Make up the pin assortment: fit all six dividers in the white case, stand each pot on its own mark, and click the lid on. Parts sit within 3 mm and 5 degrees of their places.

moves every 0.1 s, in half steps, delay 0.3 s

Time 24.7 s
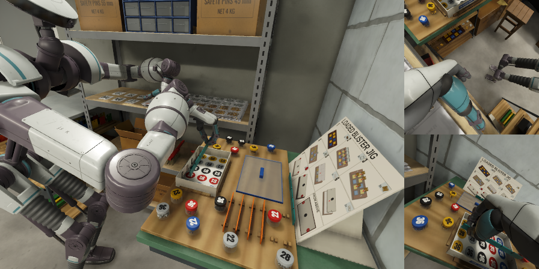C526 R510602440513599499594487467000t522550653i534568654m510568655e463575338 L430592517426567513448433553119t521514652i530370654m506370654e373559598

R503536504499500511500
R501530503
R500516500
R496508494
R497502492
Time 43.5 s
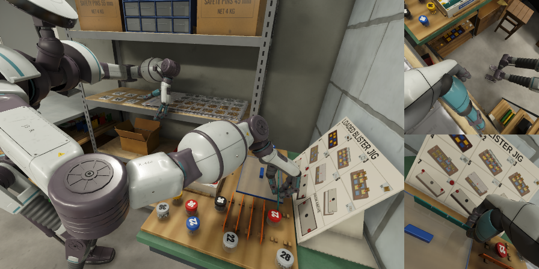C526 R572618379505600498594495466000t522546653i534566654m509567654e456564314 L430592517426567513448433553119t521514652i530370654m506370654e373559598

hold
hold
R500476500
R497450501
R491420504
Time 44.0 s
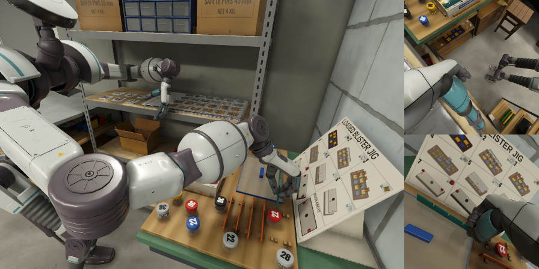C526 R572618379505600498594495466000t522548652i534567654m508566654e456564314 L430592517426567513448433553119t521514652i530370654m506370654e373559598

R476416508e500462487
R445434517498498499500e489470472
R414462524496496498500e480486463
R394492532e476502463
R393496531497496501500e476504468
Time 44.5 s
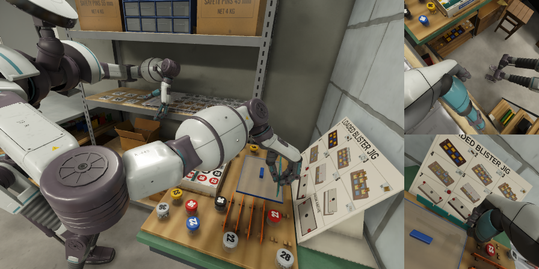C526 R569603380505600498594494466000t522548652i534566654m508566653e456560313 L430592517426567512448433553119t521514652i530370654m506370654e373559598

R392502533496496503500e477506470
R391504535496496503500e482506478
R391504535496496503500e485506481
R391502535497496501500e486506484
R397504531499496502500e488506487
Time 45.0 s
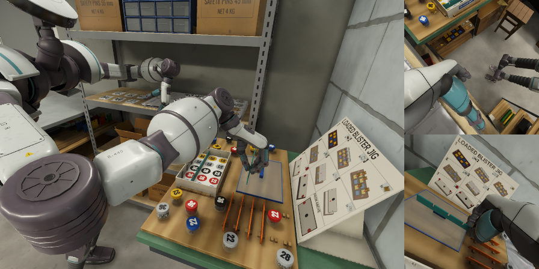C526 R543599388507600495595492470000t522548652i534566654m508566653e450558304 L430592517426567512448433553119t521514652i530370654m506370654e373558598

R403506528499496502500e492508494
R419512524e496512500
R433518522e498512504
R456528516
R476530508t501519493m500491496
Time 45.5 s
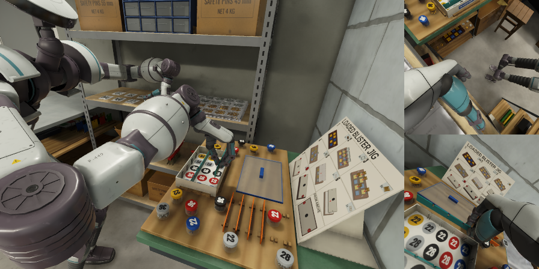C526 R518600396508600494596491473000t522548652i534566654m508566653e446560300 L430592517426567512448433553119t521514652i530370654m506370654e373559598

R492522503499500502500
hold
hold
hold
R499508502500502500500
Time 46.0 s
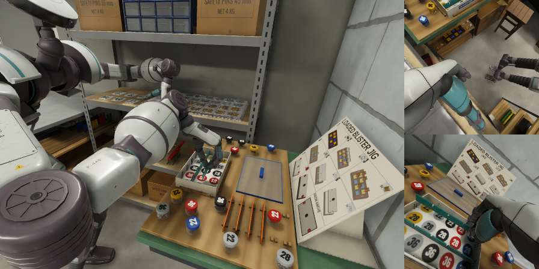C526 R510605399507600494596491474000t522548652i534566654m509566654e445563300 L430592517426567513448433553119t521514652i530370654m506370654e373559598

R500518500500506500500
R500524500
R502520501
R501512503
R501506507
hold
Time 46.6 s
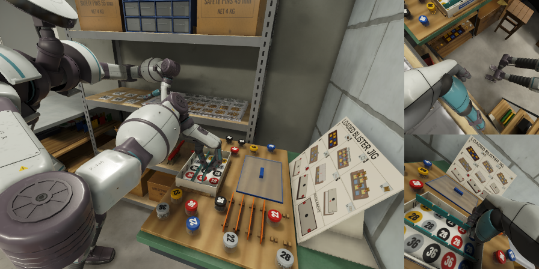C526 R510608399507600494595492471000t522548652i534566654m510566654e445565301 L430592517426567513448433553119t521514652i530370654m506370654e373559598

hold
R500504500503500499500
R501506498
R499508497505500498500
R501506498505500498500
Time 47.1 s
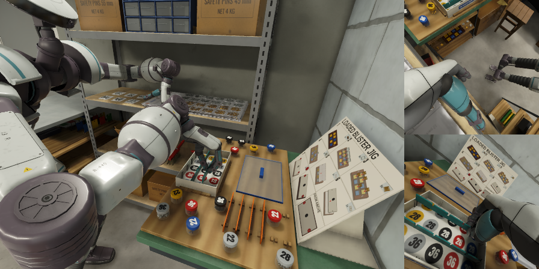C526 R510610400507600493595492471000t522548652i534566654m510566654e446566302 L430592517426567513448433553119t521514652i530370654m506370654e373559598

R500506500
R500502500
hold
hold
R500502500
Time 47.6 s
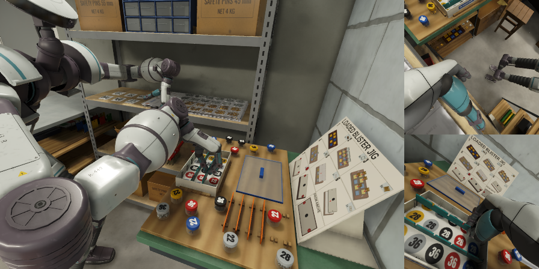C526 R510611400508600497595492471000t522548652i534566654m510566654e444568300 L430592517426567512448433553119t521514652i530370654m506370654e373559598

R500504500
R500510500
R500514500e500500500
R500518500e498502499
R500520500e499504502
R500522500
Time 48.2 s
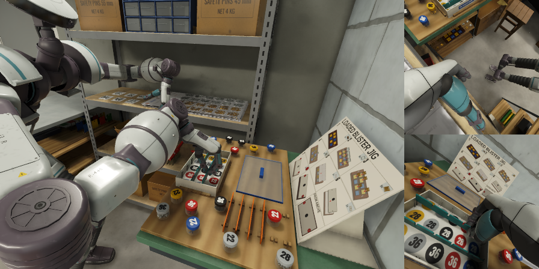C526 R510612400508600497595492471000t522548652i534566654m510566654e444568300 L430592517426567513448433553119t521514652i530370654m506370654e373559598

R500524500
R500518500
R500514500
hold
hold
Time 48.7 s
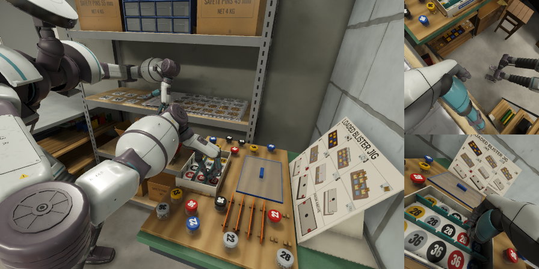C526 R510617400508600497595492471000t522548652i534566654m510566654e443570300 L430592517426567513448433553119t521514652i530370654m506370654e373559598

Rt501515494i498493497m499493497
R500502500t500505498i499498499m499498499
Rt500499500i500501500m500501500
hold
Rt500499500i500501500m500501500
Ri500501500
Rt500497500i500503500m500503500
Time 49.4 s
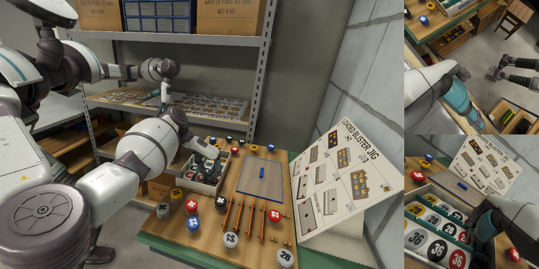C526 R510619400508600497595492471000t522547652i533567654m509567654e443570300 L430592517426567513448433553119t521514652i530370654m506370654e373559598

Rt500494500i500507500m500508500
Rt500493500m500508500
Rt500496500
Rt500499501
hold
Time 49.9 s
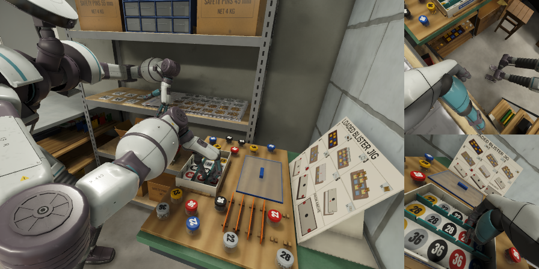C526 R510619400508600497595492471006t521544652i533571654m509570654e443571300 L430592517426567513448433553119t521514652i530370654m506370654e373559598

hold
hold
hold
Rm499501501
R500496500
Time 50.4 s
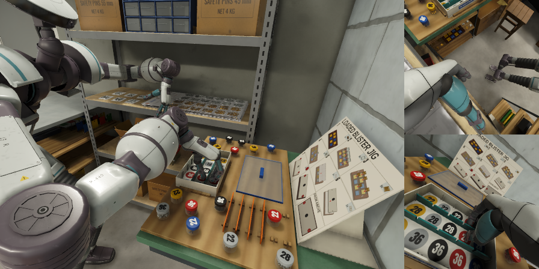C526 R510619400508600497595492471015t521540653i533575654m509576654e443571300 L430592517426567513448433553119t521514652i530370654m506370654e373559598

R500478500
R501456498
R506434492m501500500e508466497
R512426481498500499500e504460488
R530444457498502495500e488466474
R548474435499502493500e472476462
R557498421497504492500m500499500
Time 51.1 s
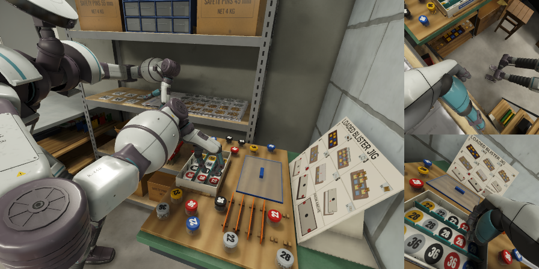C526 R511610399508600497595491471015t521540653i533575654m509576655e444567300 L430592517426567513448433553119t521514652i530370654m506370654e373559598

R556506423497502492500
R548510435497502492500
R542508443499502493500
R533506456e481492479
R525506463
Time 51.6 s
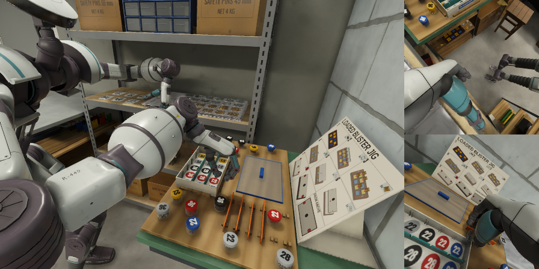C526 R523605383514599494594485469015t521540653i533575654m509576655e438562292 L430592517426567512448433553119t521514652i530370654m506370654e373559598

R514502480
hold
R501500498
hold
hold
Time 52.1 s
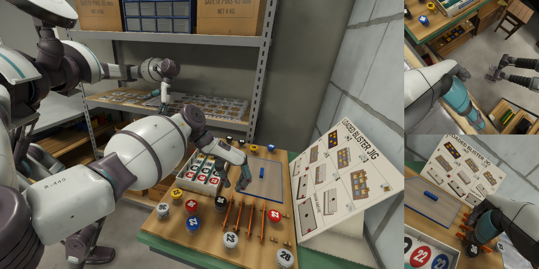C526 R529606374516599494593483469015t521540653i533575654m509575655e434561287 L430592517426567513448433553119t521514652i530370654m506370654e373559598

R500520500t500501500
R500538500
R500552500498500499500
R500550500
R500544500e496514500
R500534500e497508501
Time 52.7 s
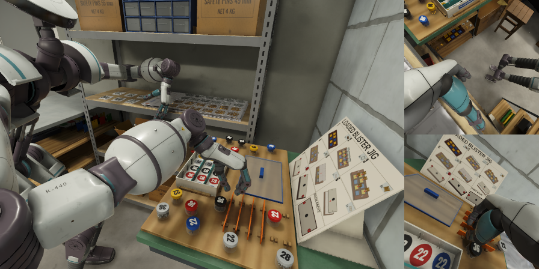C526 R529611373516599494593483469014t521541653i533575654m509575655e433562287 L430592517426567513448433553119t521514652i530370654m506370654e373559598

R500516500
hold
R500500500
hold
hold
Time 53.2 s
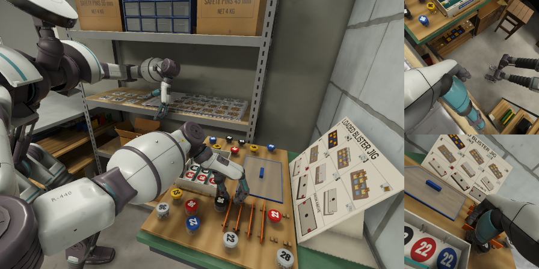C526 R529619373516598493593482469014t521541653i533575654m509575655e432566288 L430592517426567513448433553119t521514652i530370654m506370654e373559598

Rt500504500i500498501m500496500
Rt500505500i500496501m500494500
Rt500505500i500495500m500494500
Rt500505500i500493500m500494500
Rt500505500i500493500m500494500
Rt500505500i500494500
Rt500504498i500497498m499497498
Rt501513495i498494497m499494496
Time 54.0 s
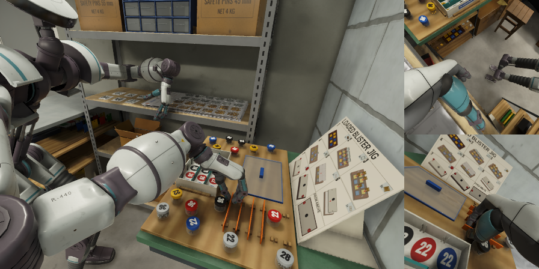C526 R529619373516598493593482469003t522546653i534570655m509569655e432566288 L430592517426567513448433553119t521514652i530370654m506370654e373559598

Rt502522491i497491495m498490494
Rt503523491i497490496m499489494
Ri498489496
R500496500m499489494
R500476500
